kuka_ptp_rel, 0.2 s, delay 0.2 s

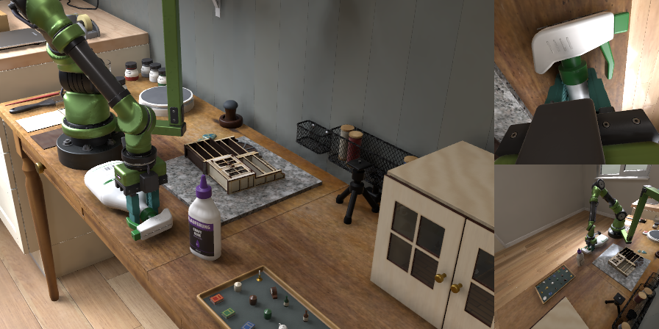R joints 4 38 52 121 -59 50 20, 274 222 17, 1 -1 -100, 71 -70 1, 33. Camera 1289 593 712, -87 -13 -48, -15 99 1

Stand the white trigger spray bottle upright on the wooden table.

PTP_REL {A1 1.51, A2 -2.64, A3 1.50, A4 1.54, A5 0.81, A6 -1.83, A7 0.78}
GRIP(0.0)
